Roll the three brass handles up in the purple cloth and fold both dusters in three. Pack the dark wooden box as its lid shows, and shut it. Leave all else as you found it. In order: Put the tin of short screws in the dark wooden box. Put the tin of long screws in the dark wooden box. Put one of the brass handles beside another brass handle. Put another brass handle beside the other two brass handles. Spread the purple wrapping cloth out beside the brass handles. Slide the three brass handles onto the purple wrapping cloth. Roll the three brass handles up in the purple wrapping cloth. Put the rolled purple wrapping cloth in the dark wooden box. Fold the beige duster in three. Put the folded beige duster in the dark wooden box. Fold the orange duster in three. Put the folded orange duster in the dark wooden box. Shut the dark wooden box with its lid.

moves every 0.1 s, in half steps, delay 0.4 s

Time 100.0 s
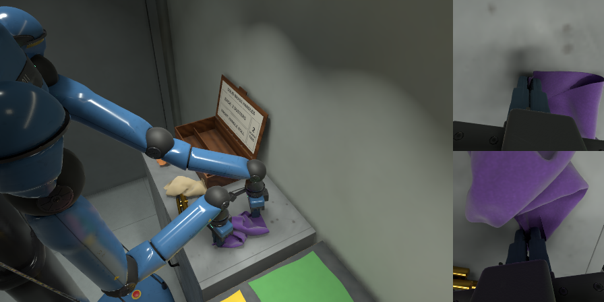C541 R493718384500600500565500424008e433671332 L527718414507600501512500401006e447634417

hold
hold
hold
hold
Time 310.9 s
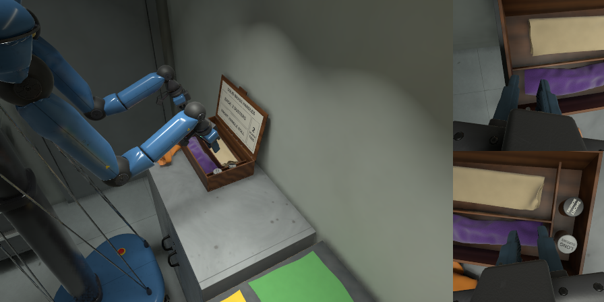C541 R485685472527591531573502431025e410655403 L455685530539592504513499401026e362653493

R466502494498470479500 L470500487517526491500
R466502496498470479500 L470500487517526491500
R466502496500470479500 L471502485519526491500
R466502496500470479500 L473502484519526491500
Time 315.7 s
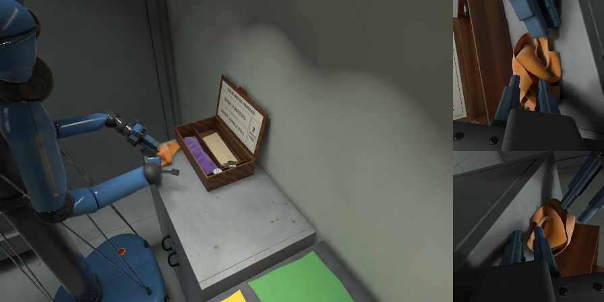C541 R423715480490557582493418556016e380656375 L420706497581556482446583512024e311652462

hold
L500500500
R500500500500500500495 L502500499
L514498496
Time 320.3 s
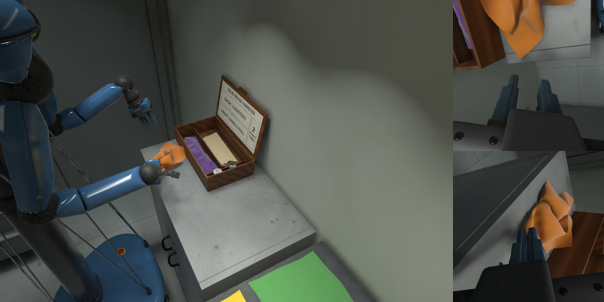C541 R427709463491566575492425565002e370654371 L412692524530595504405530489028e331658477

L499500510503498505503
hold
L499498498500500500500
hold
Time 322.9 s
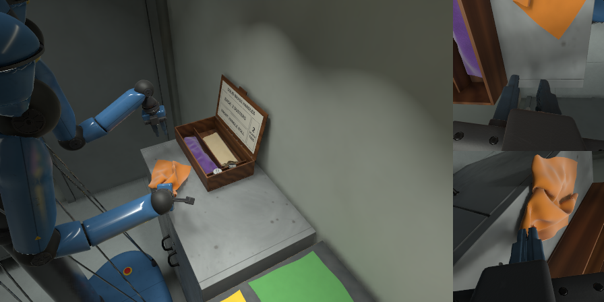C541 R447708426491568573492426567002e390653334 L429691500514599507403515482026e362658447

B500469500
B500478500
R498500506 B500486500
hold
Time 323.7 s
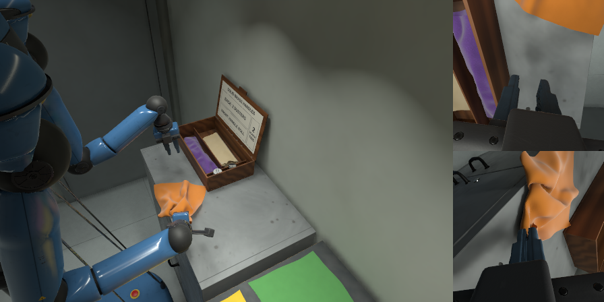C541 R462708399491568573492427567002e403653311 L445691473513599507403515482026e376658424

R511500484498504501500 L522498475499504502500
R519500476494508500500 L540498457499506502500
R524502476492510500500 L544500455499508502500
R524502476492510500500 L542502456499508502500
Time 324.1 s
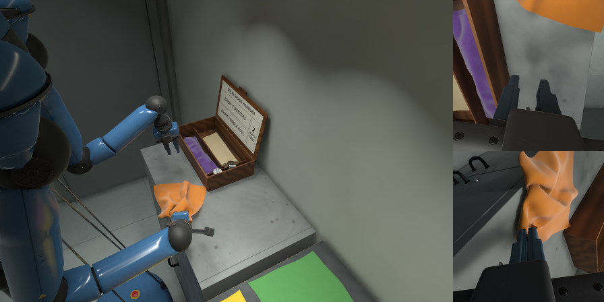C541 R462708400492568573491427568002e403653311 L444691474514599507403515482026e376658424

R524502476494510500500 L543502454499508502500
R523502478494510500500 L545502453499508502500
R524502476492510500500 L545502453499508502500
R524500474492510500500 L545502453499508502500
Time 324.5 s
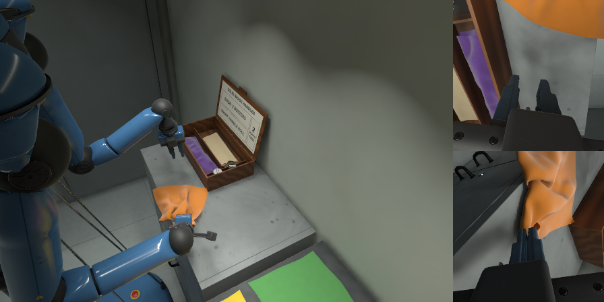C541 R466709395495571570496430571002e402653313 L452691465512599506402513486026e379657424

R524500476492510500500 L546502455497508503500
R523502478494508500500 L544502455497508503500
R525502478494508500500 L544504455499508502500
R525502478494508500500 L546506457499508502500
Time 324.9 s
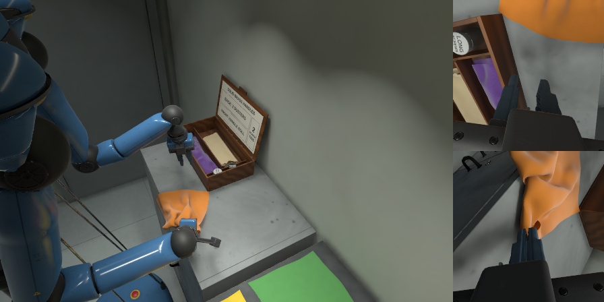C541 R471709390501575566502434575002e401653315 L462692455511599506401511492026e385657425

R523500478494508500500 L546508455498508501500
R523502478494508500500 L544510455498508501500
R525502478494508500500 L546512455499506502500
R527500479494508500500 L546514455499508502500
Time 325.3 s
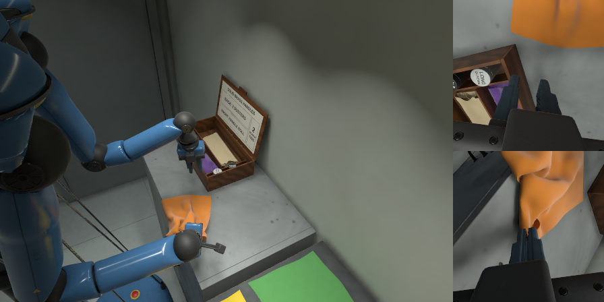C541 R477709384505578562507437578002e401654317 L472693445508600505400508498026e393655425

R527500479494508500500 L546516455499508502500
R526502481494508500500 L546518457499508502500
R526502481494508500500 L548520458498508501500
R524500482494508500500 L543518458498506501500
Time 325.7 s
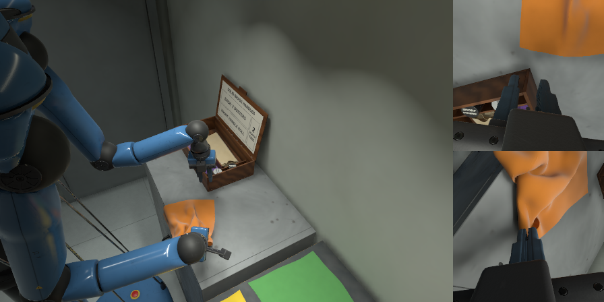C541 R482710379508581558512441580002e403654320 L482696434507600504400506504026e402653424

R514500489 L526510474500504500500
R504500495498502499500
hold
R498498501
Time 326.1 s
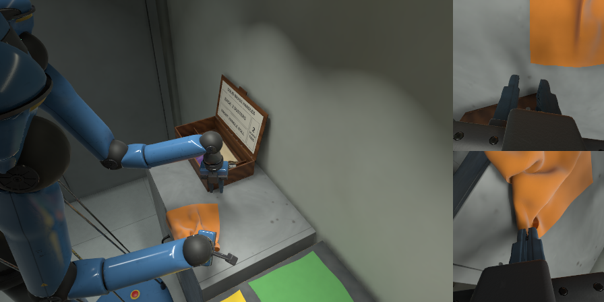C541 R488710375511583554517445582002e405655322 L493700425505600502401505510026e412649421

hold
hold
L493520496498490501500
L484538491497480503503
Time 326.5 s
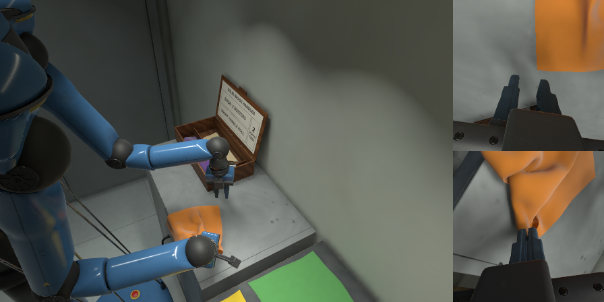C541 R489710374512584553518446582002e405655322 L495701423505600502401505511026e412648421

L482542491497476503500
L485538494497478503500
L489534495497478503496
L493530496497478503500
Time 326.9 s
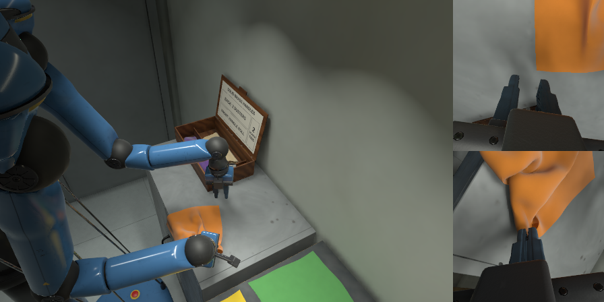C541 R489710374512584553518446582002e405655322 L494704422504600502400504506026e411649421

L497526497499486502500
L500522500500496500506
L500520500
L500516500
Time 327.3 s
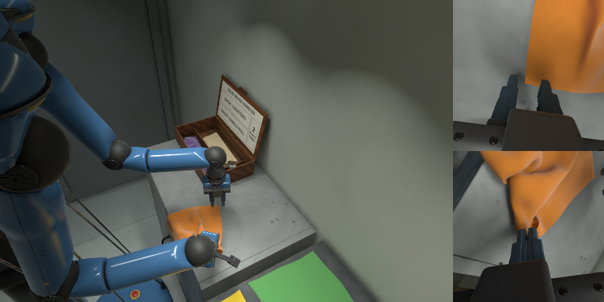C541 R489710374512584553518446582002e405655322 L491712421501600500401501488029e410649421

L500508500
hold
hold
hold
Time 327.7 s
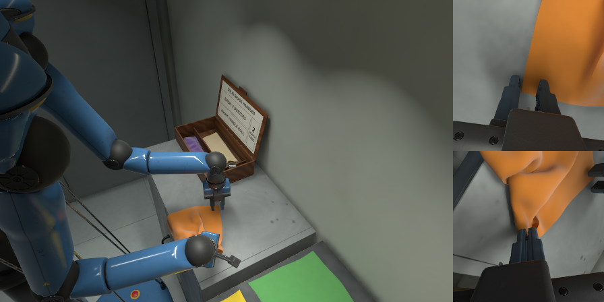C541 R489710374512584553518446582002e405655322 L491717421501600500401501484025e411649421

hold
L498502499
L498504499
L500506500
L500506500
L500506500500500500494
L498506499
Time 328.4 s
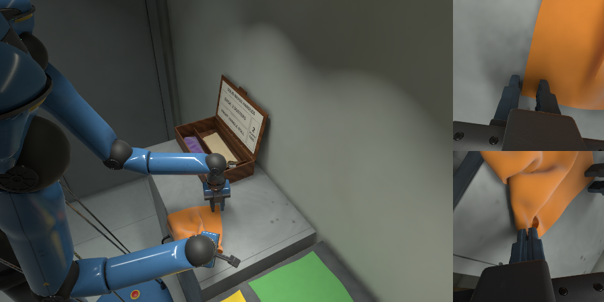C541 R489710374512584553518446582002e405655322 L490718420501600500401501485025e411649421

L496506499500500500490
L494506498
L492506498500500500492
L492506500
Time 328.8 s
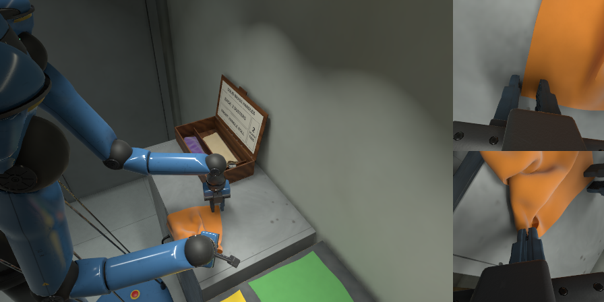C541 R489710374512584553518446582002e405655322 L491718421501600500401501485025e411649421

L492506500498500499497
L490506499
hold
L494508500
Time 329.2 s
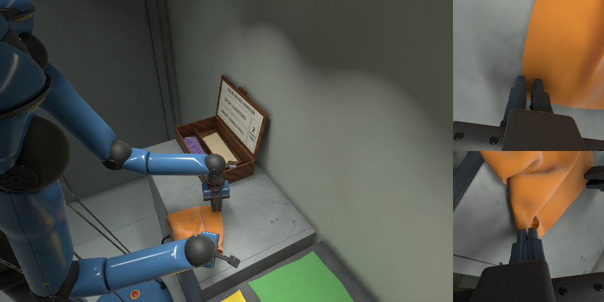C541 R489710374512584553518446582002e405655322 L490718420501600500401501484010e410650421

L494508500
hold
hold
hold
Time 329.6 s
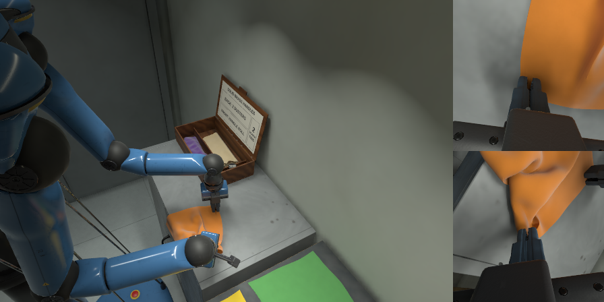C541 R489710374512584553518446582002e405655322 L489718420501600499401501484006e409650421

hold
R502500501499500502500 L496504499
R510496501502506507500 L496492499500498500500
R520492502504514509500 L498476499501498498495
R524488503505516512500 L502464501501498498500
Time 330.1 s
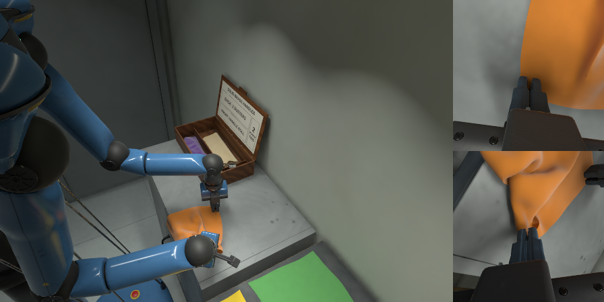C541 R489710374512584553518446582002e405655322 L488718420501600499401501484006e408650421

R526486503505516512500 L501462502501498498500
R494502498499496498500 L500510500500500500500
hold
R490504499
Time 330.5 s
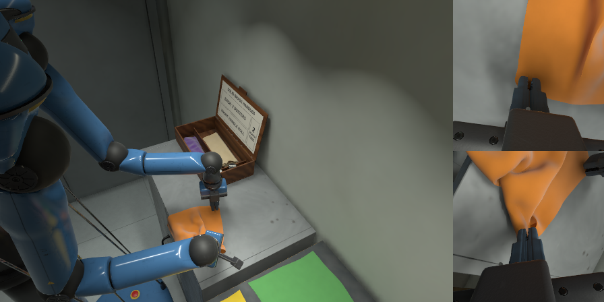C541 R493708374511583554528445579002e409656323 L488714420502600500401502483004e407651421

hold
hold
hold
L504498493500498500514
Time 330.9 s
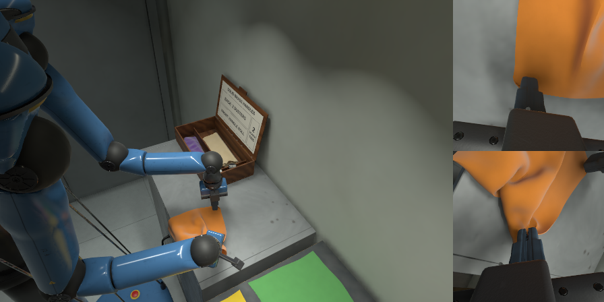C541 R492709374511584554526445580002e408656323 L488715420502600500401502483000e407651421

L508496488499494502525
L508496486499492502500
L507498490499492502538
L504500493501494502500
L504500495501494502500
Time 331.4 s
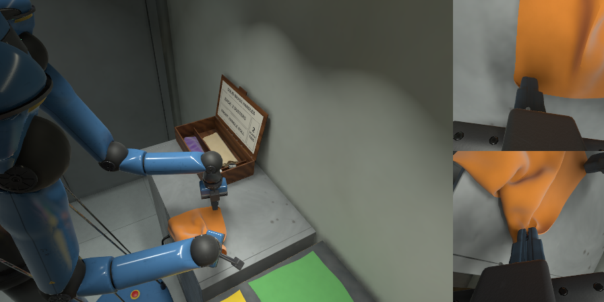C541 R492709374511584554526445580002e408656323 L489715419502600500402502482000e408650420

L503504497500496500500
L500508500
L498514499
L500518500
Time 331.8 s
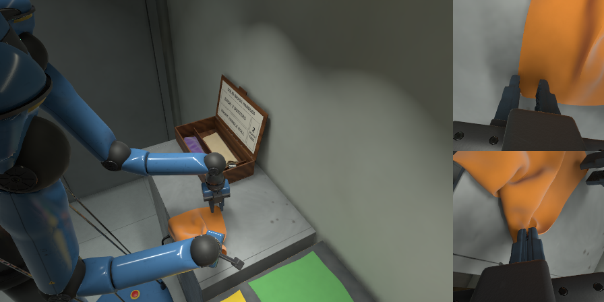C541 R492709374511584554526445580002e408656323 L490715417500600500403500477038e411649419

L500512500
hold
hold
hold
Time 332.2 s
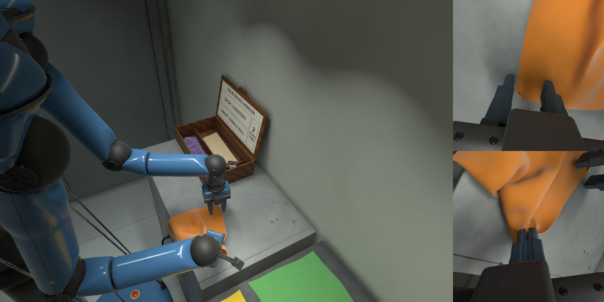C541 R492709374511584554526445580002e408656323 L490717417500600500403500475038e411649419

L500502500
L500506500
L500508500
L500510500
L498512499500500500493
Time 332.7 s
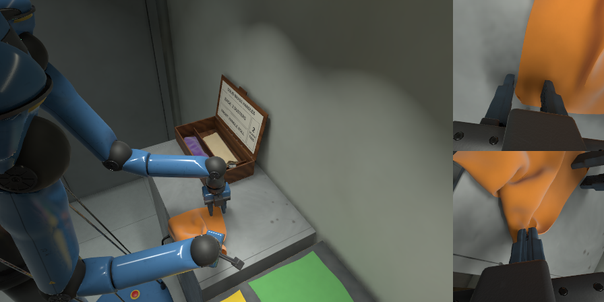C541 R492709374511584554526445580002e408656323 L490718417500600500403500475038e411649419

L498510499
hold
L498508499498500499504
hold
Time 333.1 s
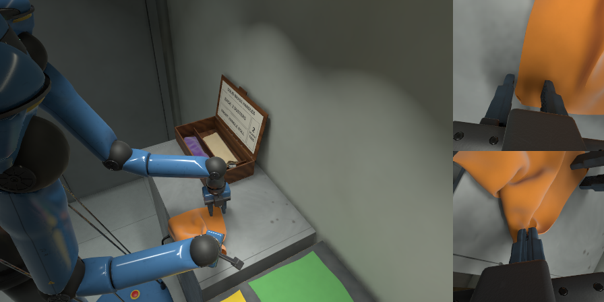C541 R492709374511584554526445580002e408656323 L490719417500600500403500475038e412649419

hold
L498508499501500498493
L496508499
L492510498500500500490
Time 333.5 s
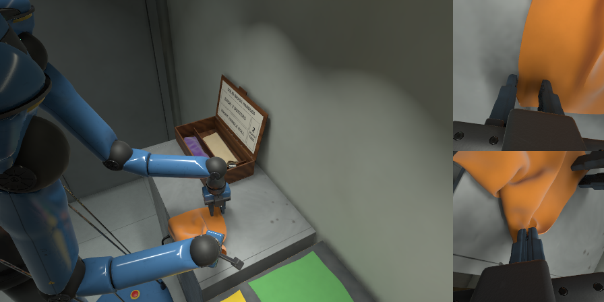C541 R492709374511584554526445580002e408656323 L490719417500600500403499475032e412649419

L490510497
L490508499500500500490
L488508499
L492508500498500499496
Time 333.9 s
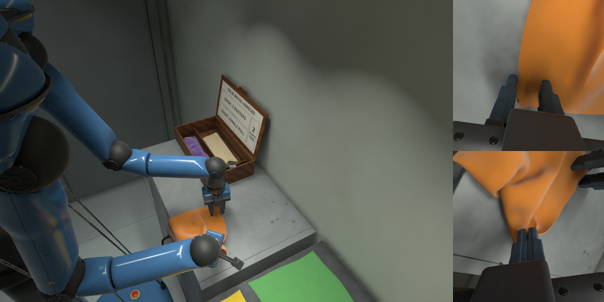C541 R492709374511584554526445580002e408656323 L490719416500600500403500475024e411649419

L492508500
L492510500500500500495
hold
hold
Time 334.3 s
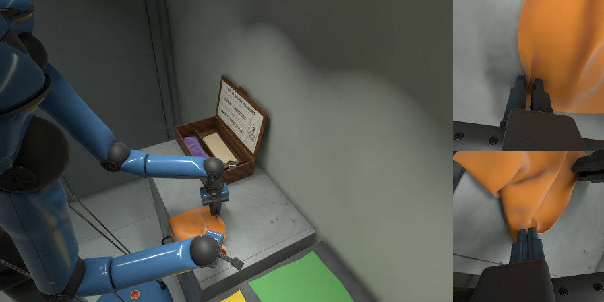C541 R492709374511584554526445580002e408656323 L488719416500600500403500475007e409650419

L494510498
hold
hold
hold
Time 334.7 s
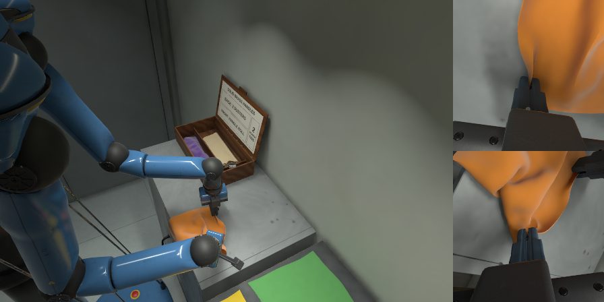C541 R492709374511584554526445580002e408656323 L488719416500600500403500475003e408650419

hold
R509496498501506502500 L496490501500498500500
R516492496502510507500 L498472501501498498500
R520488497504510509500 L504458501499498496500
R523486500504512509500 L505456504499498496500
R526482503505516510500 L507458506502496494500
R531476509505516512500 L510458507503494490500
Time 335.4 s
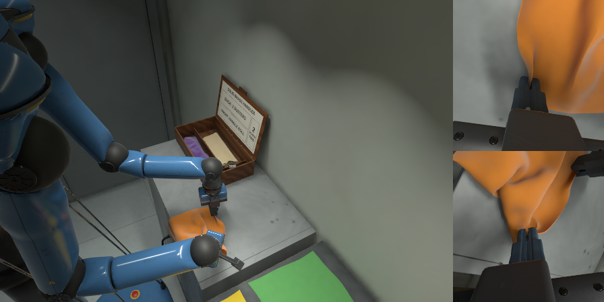C541 R493708374511583554529445578002e409656324 L487717416501600500403501475003e407651419

R534470512504518514500 L516456509501494488500
R539464516506518514500 L521454512501494488500
R543460517507518512500 L523454515503494488500
R544458519507518512500 L525456516503494488500
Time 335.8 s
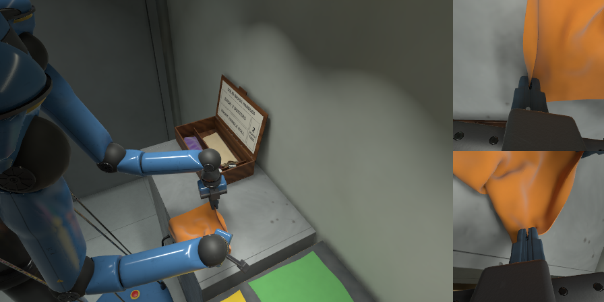C541 R500704375511582556543445572002e415657325 L489706417506600501404506472003e405652419

R542456519507518512500 L525456514501494488500
R541456518506518514500 L525454516501492488500
R538456519507516512500 L523454515501492488500
R536456519505516512500 L523454515503494490500
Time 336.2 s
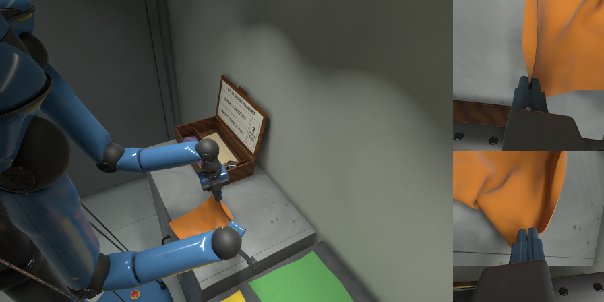C541 R508696378510581558556447564002e425658327 L493697420514599503406514468003e406651420

R534454518505516512500 L524454517503494490500
R537454517505514510500 L526452518501494488500
R537454517505514510500 L527452516501494488500
R534452518505516512500 L527452516503494490500
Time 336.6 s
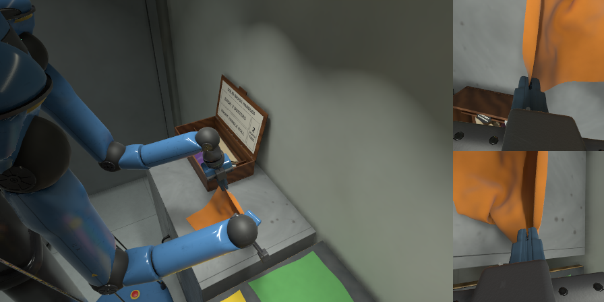C541 R517687382510579561569450553002e436657330 L498687423523597505410523463003e408650421

R534452518505516512500 L526452518503494490500
R534452518505516510500 L528452519501494488500
R533452516505516510500 L528452519501494488500
R533452516504514509500 L526454518503494490500
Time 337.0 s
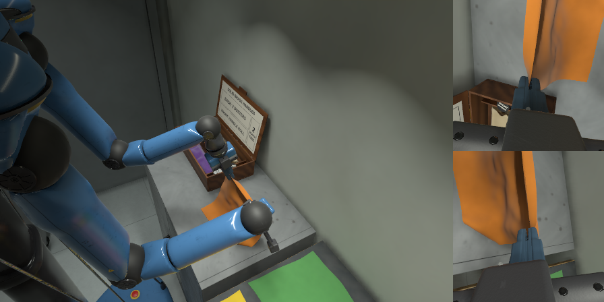C541 R525676386511577563579455542002e446656332 L504676426531595507414531460003e412648421

R533454516502510509500 L525454516502496492500
R531456515503506505500 L525456516
R531456515501506502500 L525456516501498498500
R531456515501506502500 L525456516501498496500
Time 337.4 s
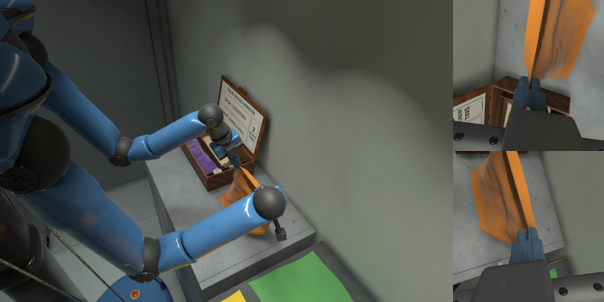C541 R532666390512575565587460531002e455653335 L511666430538592510419538456003e417646422

R529456515501504502500 L524456517
R530456513501504502500 L524456517501498498500
R530456513501506504500 L525454516501498496500
R526460512 L523458513501498496500
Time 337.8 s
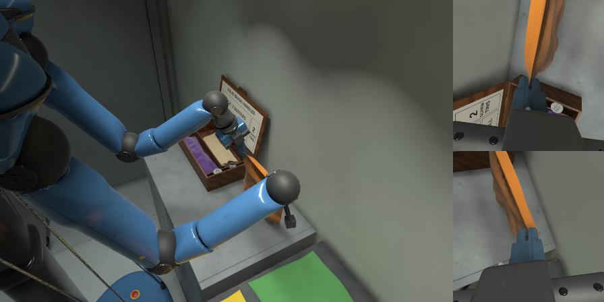C541 R539656394512575565590464525002e465649338 L516656434541591511421541455003e424642423

R517476507500504500500 L512476510
L503492505
hold
hold
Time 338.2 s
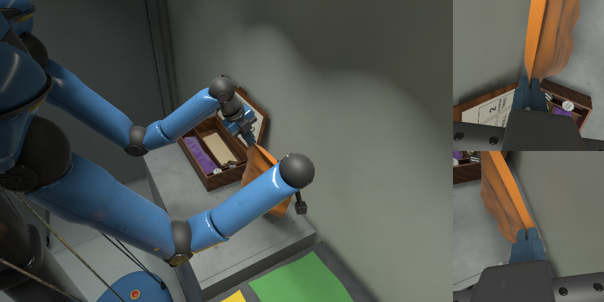C541 R546646397512574566592466522002e474643341 L522646437543590512422543454003e431636425

hold
R501500496498500499500
hold
hold
